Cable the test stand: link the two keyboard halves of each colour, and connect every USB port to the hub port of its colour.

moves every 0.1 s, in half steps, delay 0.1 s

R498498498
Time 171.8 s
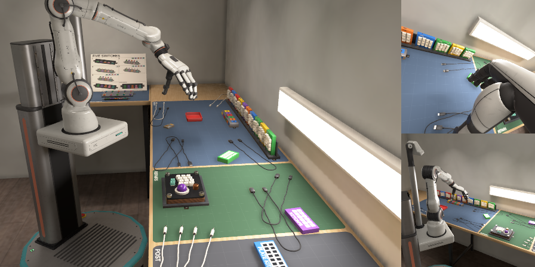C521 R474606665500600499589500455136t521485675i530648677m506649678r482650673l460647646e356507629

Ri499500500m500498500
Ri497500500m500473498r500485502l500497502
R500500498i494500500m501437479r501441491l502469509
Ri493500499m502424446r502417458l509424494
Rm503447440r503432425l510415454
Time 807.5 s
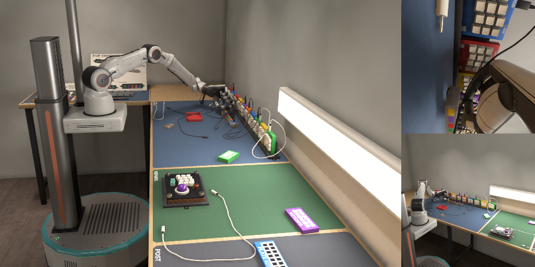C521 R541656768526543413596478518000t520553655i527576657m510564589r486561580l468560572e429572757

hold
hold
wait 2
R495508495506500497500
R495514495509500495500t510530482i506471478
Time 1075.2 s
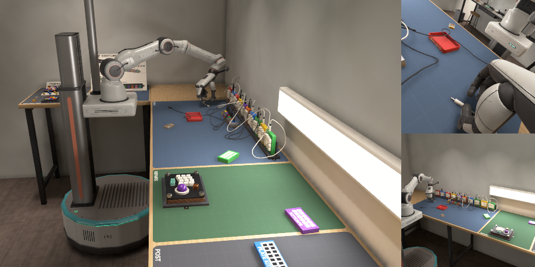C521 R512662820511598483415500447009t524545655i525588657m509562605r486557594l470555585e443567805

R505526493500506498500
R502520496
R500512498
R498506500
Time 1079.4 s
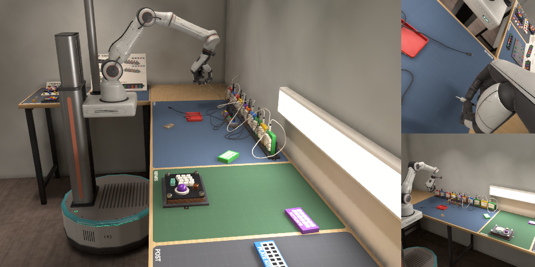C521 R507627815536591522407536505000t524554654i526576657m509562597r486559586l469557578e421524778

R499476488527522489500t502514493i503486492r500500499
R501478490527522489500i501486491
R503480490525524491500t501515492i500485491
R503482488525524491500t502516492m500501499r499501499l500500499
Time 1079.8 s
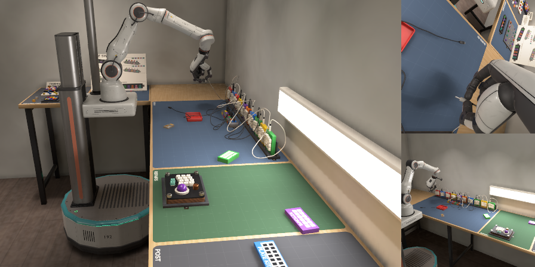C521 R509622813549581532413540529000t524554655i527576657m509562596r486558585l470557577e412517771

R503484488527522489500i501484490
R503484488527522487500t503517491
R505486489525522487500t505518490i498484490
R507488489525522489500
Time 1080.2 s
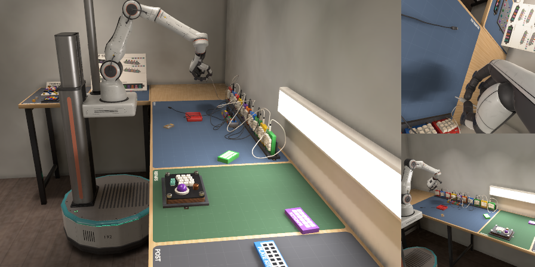C521 R510618811561570537424539551000t523554655i530575657m509563595r485559585l469557577e404514766

R507492489527522489500t506519489i502483488m500500499r500500499
R508492487527522489500
R509494489525524489500t505520488i504482487l501501499
R511496489525524487500
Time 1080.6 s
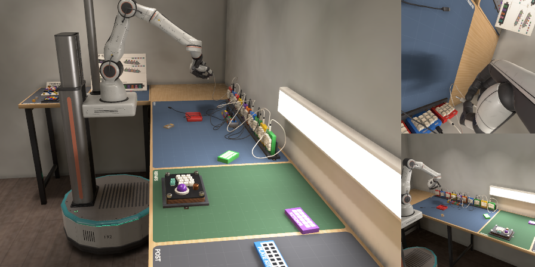C521 R513616809573557537438533571000t524553655i526576657m509563594r486559584l469557576e399512763

R511498489527522487500t505521488i504481487m500500499r500501499
R513500488527522487500t505522488i504480487
R515504488525524487500
R517506488525524489500t505523487i504479486m500500499r500500499l500500499
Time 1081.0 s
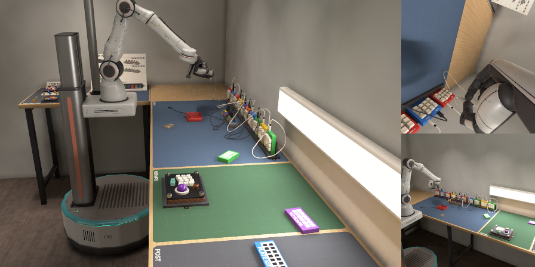C521 R517615806584543533454523586000t524554655i527576657m509563593r486560583l469558576e398511762

R519508488527522487500t506524486i505479485
R523508487527522487500
R530514484525522487500
R540522483523522487500t506525485i505478484m500500499r500501499
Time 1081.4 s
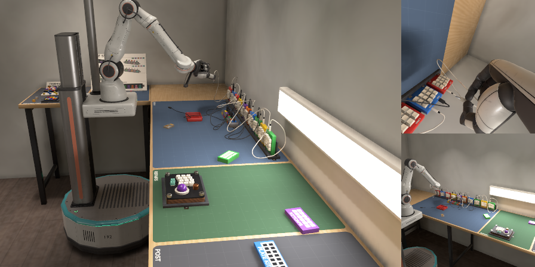C521 R522617803592531525472508596000t524554655i526576657m509563593r486559583l469558575e402513761

R556530481517518490500
R574538483509508495500t506526484i505477483r500501499l501501499
R587540485
R591536487t506527483i505476482m500501499r499500499
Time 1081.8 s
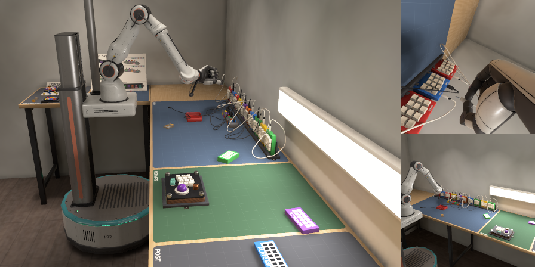C521 R537624799595524518482499598000t524554655i527576657m509563592r486560582l469559574e417520760

R582526492
R566516498t507528482i506475481r500500499l500500499
R551508502
R536502502t507529482i506474481m500500499r500501499
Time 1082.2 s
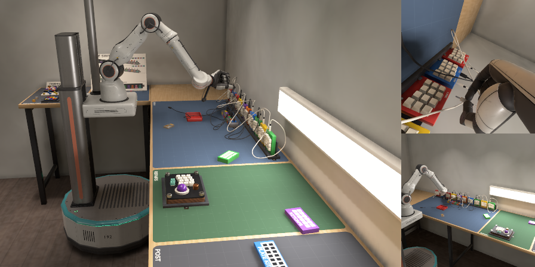C521 R554630798596524518482499598000t524554655i526576657m509564591r486560581l469559573e431530758

R520498502
R508496501i506475481m500500499r499501499l500500499
Rt507527484i506477483m500500498r500501498
Rt506523487i504480487m500501497r500501497l500501498
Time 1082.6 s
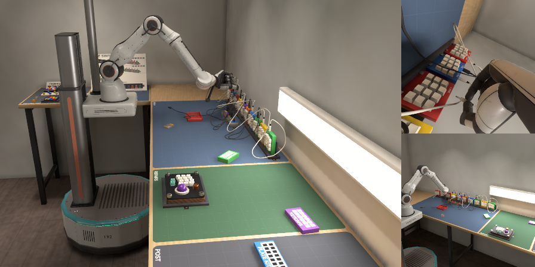C521 R558630798595524518482499598000t524554655i526576657m509564590r485561580l469559573e434533758

R498498500t506518490i504484490m500501497r500501497l500501498
Rt505515492i503487492
R498498500m500500501r499500500l501500500
R498498502
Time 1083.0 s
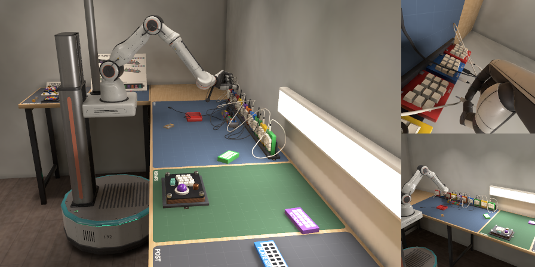C521 R558630798595524518482499598000t524554655i528576657m509565587r486562577l468560570e434533759

hold
hold
hold
Rt504515492i499486491m500499501r500500501l501499501
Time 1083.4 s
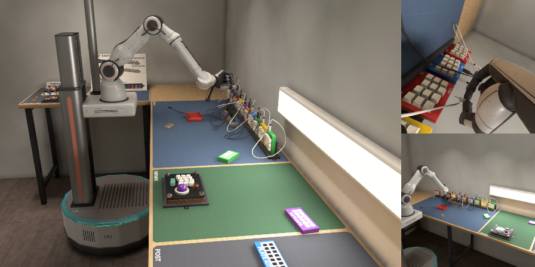C521 R558630798595524518482499598000t525554655i530576657m509565588r485562578l468560571e434533759

R498502500503500496500
R496510500510500485500
R494516499514500482500t504517490
R496514497t503520488i504484489
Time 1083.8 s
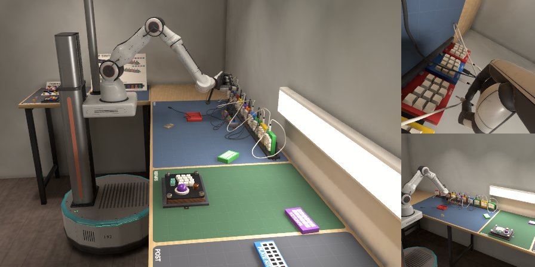C521 R558632799597517519481496598000t527553655i526575657m509564589r485561579l468559572e436536758

R498506498t502523486i504481487
R498500500500500498500
R498500500t502519489i504484490m500501498r500501498l500501499
R500500500t501515492i502488493r500501499
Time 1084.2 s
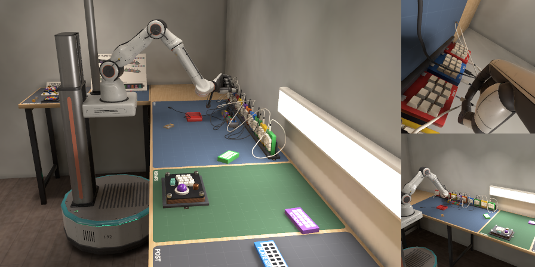C521 R558633798597513519481494598000t527553655i527575657m509564589r485561579l468559572e439539758

R502498502m500500499l501500500
Rm500500501
hold
R498500498
R498502498
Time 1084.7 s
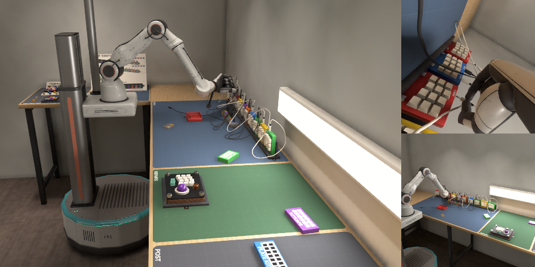C521 R558633799597513519481494598000t527553655i526575657m509565588r486562578l468559571e439539758

R498502498
hold
hold
R498494500
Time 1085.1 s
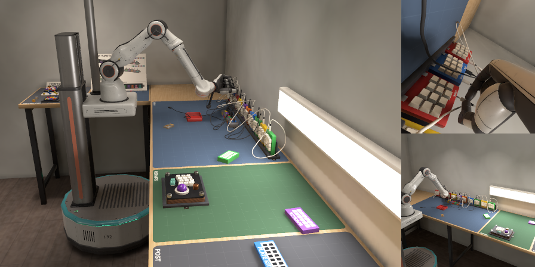C521 R558634799597513519481494598000t527553655i526575657m509565588r486562578l468559571e439539758

R498488500t500515492r500499501l501500501
hold
hold
hold
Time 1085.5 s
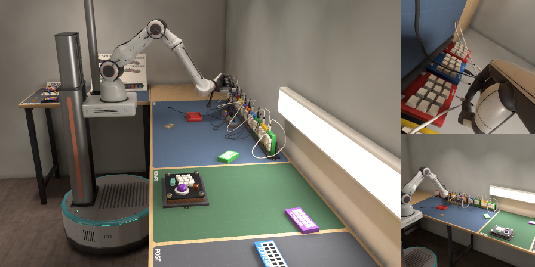C521 R558632799597513519481494598000t527553655i526576657m509565588r486561580l469559572e438538758

hold
hold
R498494500493500507500
R498492500486500514500
R496488502482500516500t501517490i503486491
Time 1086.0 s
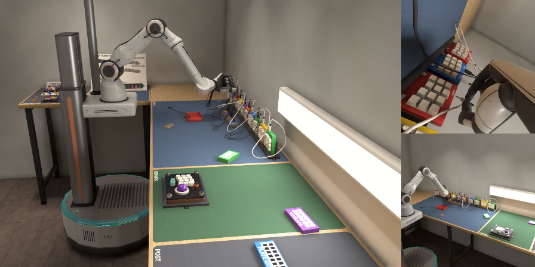C521 R558632799597517519481497598000t527553655i526576657m509565588r486561580l469559572e438537758

R496492502480500517500t501520488i504483489
R498492502480500519500t501523486i504480487
R500492500482500516500t502526484i505478485
R500492500489500509500t503528482i506475482
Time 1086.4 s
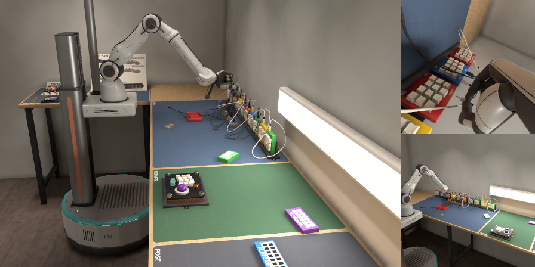C521 R558632799594531515481509598000t526553655i527576657m509565588r486561580l469559572e432531760

Rt503531480i506473480
R498498498t503529481i506474481r500500499
Rt502526484i505478485m500500499r500501498l500501499
Rt501521487i504481488m500501497r500501497l500501498
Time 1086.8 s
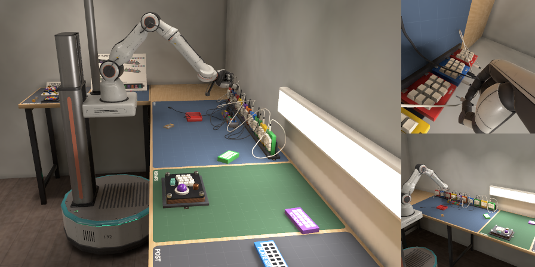C521 R558632799593534514481512597000t526553655i526575657m509565588r486561579l469559572e430530761

Rt501517490i503485491r499501497
Rt500515491i502487492m500500499r499501499
Ri502487492m500499502r500500501l501500501
hold
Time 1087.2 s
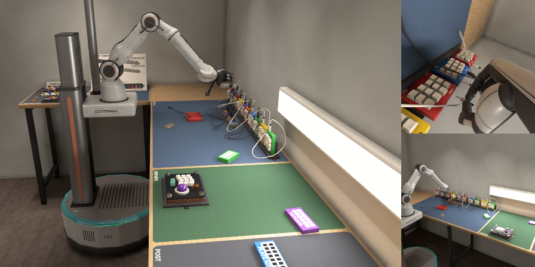C521 R558631799593534514481512597000t526553655i526576657m509565586r485562577l468560570e430530761

hold
R496502498505500495500
R496506497511500489500
R495510495514500486500t500517490i503486491m500500501r500499501l501499501
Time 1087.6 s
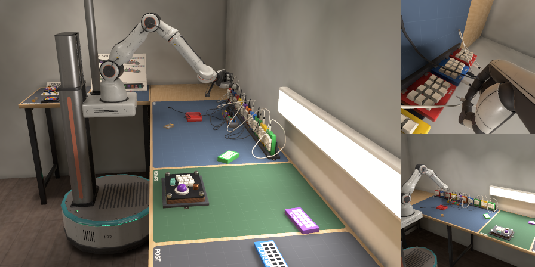C521 R558632799594532515481510598000t526553655i526576657m509564587r486562578l468560571e430530761

R498510496512500486500
R498508496507500491500t501520488i504483489
R498508498t501519489r499501499
Rt500516491i503486492
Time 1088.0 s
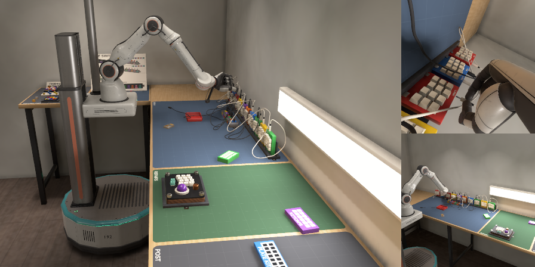C521 R557634798596524517481504598000t526553655i526576657m509564588r486561579l469559572e434534759

Rt500515491i503487492
R500500498t500516491i502485491
R500500500i499486491
R502498502t503515492i501487492
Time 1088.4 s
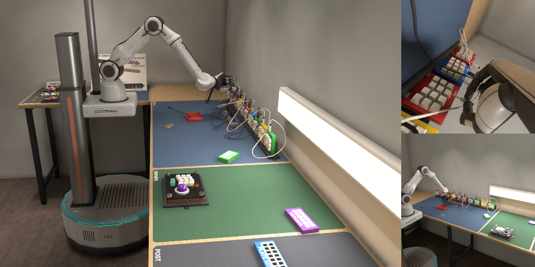C521 R558634798596524517481504598000t523554655i527576658m509564588r485562579l469559572e435534759

hold
R498498500
R496502498
R496504498t504518490i498484490
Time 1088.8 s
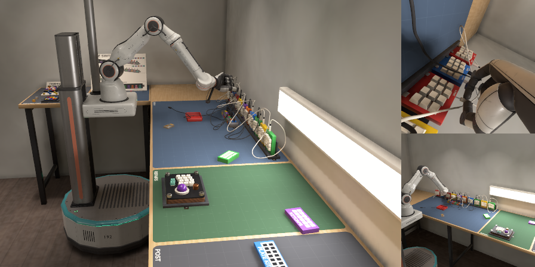C521 R558634799596524517481504598000t524554655i532576657m509564588r485562579l469559572e435534759

Rt505521488i499481488
R498502498t506524485i501479485
hold
Rt506520488i504483489m500500499r500501499l500501499
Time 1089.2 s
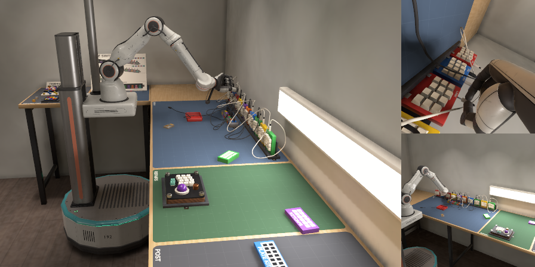C521 R558635799596524517481504598000t523554655i526576657m509564588r485562579l469559572e435535759

Rt505515491i503487492
Rr500500499
Rm500500501r500499500l501499501
Rt504516491i501485491
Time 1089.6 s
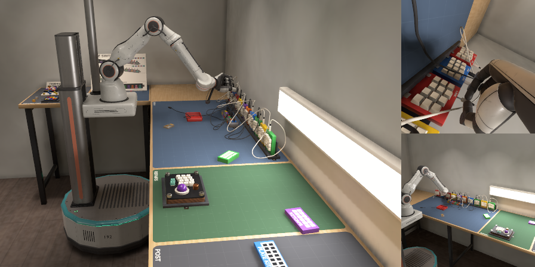C521 R558635799596524517481504598000t524554655i528576657m509564587r486562578l468560571e435535759

Rt505519489i502482489r500500501
Rt504522487i500479486
Rt505522487i499479485
Rt506518489i503483489m500500499r500500499l500501499
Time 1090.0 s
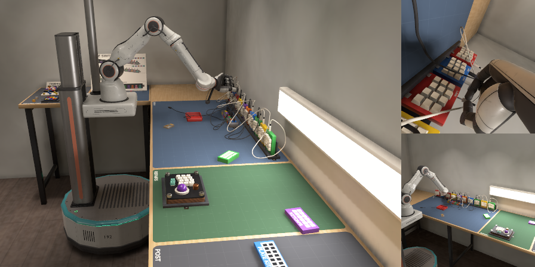C521 R558635798596524517481504598000t523554655i527576658m509564588r486562579l468559572e435535759

Rt505515492i502487492
Rl501500500
Rt505515491m500500501
hold
R498494500
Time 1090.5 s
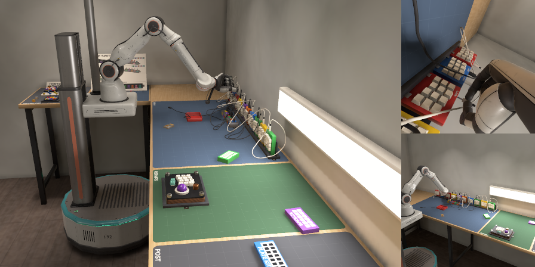C521 R558635799596524517481504598000t524553655i526576657m509564588r486561579l469560571e435535759

R498490500
hold
R498496498
hold
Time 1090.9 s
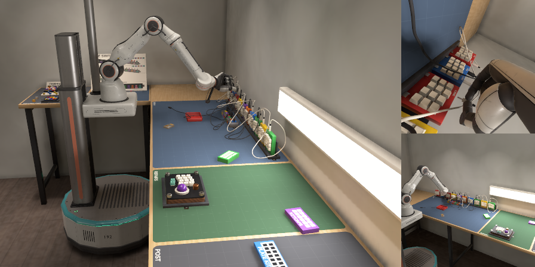C521 R558634799596524517481504598000t524553655i526576657m509564588r486562579l469560571e435534759

hold
R500498500498500504500
R500500500497500508500
R498502500497500506500t505517491i503486492r500500501
R498504500t505516491i503488492
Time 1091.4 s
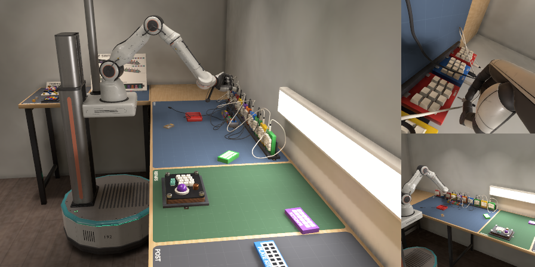C521 R558634799595527517481505598000t524553655i526576657m509564588r486561579l469560571e434534759

R498502500
Ri501487492
R498500500
R500500500
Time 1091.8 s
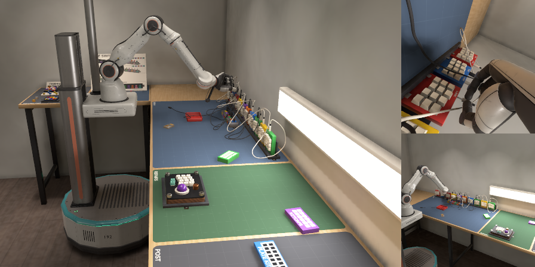C521 R558635799595528517481505598000t525553655i527576657m509565589r486561579l469560572e434534760

R502498502
hold
R498498500
R496500498
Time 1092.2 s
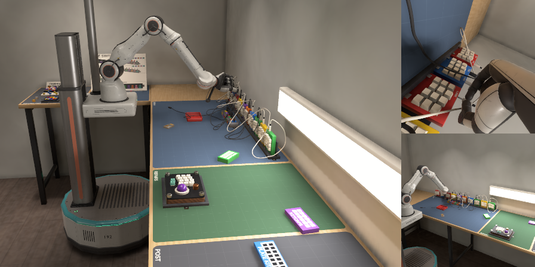C521 R558635799595528517481505598000t527553655i527576657m509565589r486561579l469560572e435534760

hold
R498502498
hold
hold
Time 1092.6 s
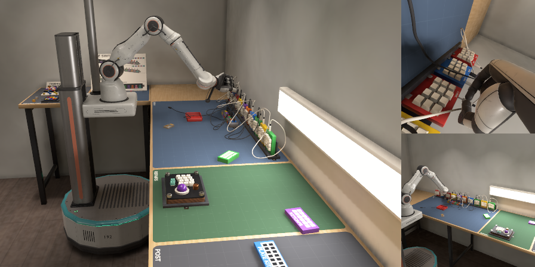C521 R558636799595528517481505598000t527553655i527576657m509565589r486561579l469560572e435534760

Rt501516491i502488493
hold
Rt502519489i503485491
R496504500503500494500r499500499
R496512498505500489500t501517490i502486492
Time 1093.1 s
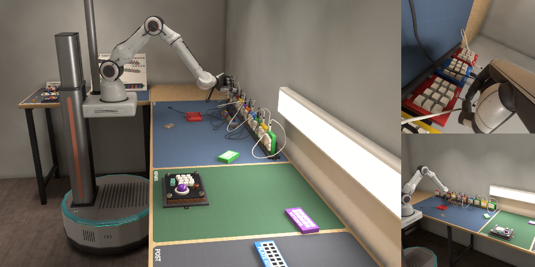C521 R558636799595528517481505598000t527553655i526576657m509565589r486561579l469560572e435534760

R496516497503500492500
R496518498t503520489i504483490
R498516498t503523487i504480488
R498520498t504526484i505478485
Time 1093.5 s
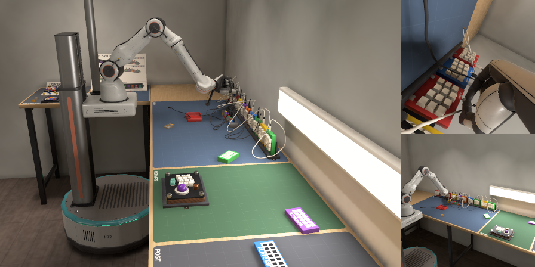C521 R558637799596522517481504598000t526553655i526576657m509565589r485561579l469560572e437537759

R500524498t505528482i506475482
R500526500t506531480i506473480
R500520500t506531481i507471478
R498518500
